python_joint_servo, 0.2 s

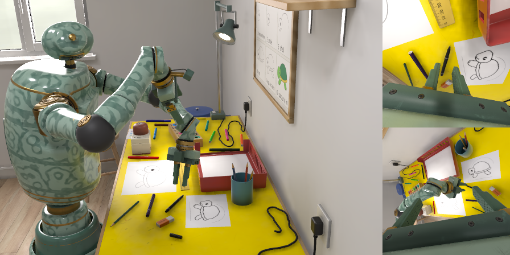R joints 109 61 -66 120 133 -95 98, 470 -183 380, 34 47 -82, -1 -87 -50, 110. L joints 86 2 -92 75 115 -84 154, 460 -103 70, -18 -29 -94, 85 -52 -1, 27. Torso joints 251. Base. Camera 459 -1440 769, 4 94 -35, 100 -5 -4
right.servo_j([1.901, 1.063, -1.144, 2.098, 2.318, -1.661, 1.711])
right.gripper.move(0.110)
left.servo_j([1.499, 0.037, -1.601, 1.316, 2.012, -1.469, 2.682])
left.gripper.move(0.027)
torso.move(0.251)
base.move(0.000, 0.000, 0.000)

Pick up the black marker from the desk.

right.servo_j([1.900, 1.064, -1.144, 2.098, 2.318, -1.661, 1.709])
left.servo_j([1.475, 0.021, -1.609, 1.292, 1.986, -1.450, 2.667])
